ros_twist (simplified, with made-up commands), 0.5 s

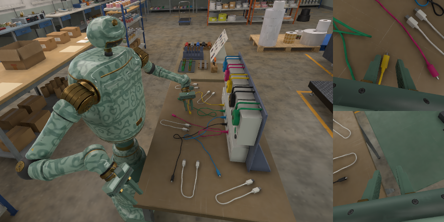R 369 -397 1022, 67 0 -75, 1 -100 1, 32. L 326 368 896, 36 -56 -75, -83 -55 1, 32. Base. Camera 652 -685 1674, -35 73 -58, 92 40 -5

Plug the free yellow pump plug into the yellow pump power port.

right_twist: {linear: {x: 0.000, y: 0.000, z: 0.000}, angular: {x: 0.00, y: 0.00, z: 0.00}}
right_gripper: {position: 0.032}
left_twist: {linear: {x: 0.010, y: -0.002, z: -0.016}, angular: {x: 0.00, y: -0.01, z: -0.09}}
left_gripper: {position: 0.032}
cmd_vel: {linear: {x: 0.000, y: 0.000}, angular: {z: 0.000}}
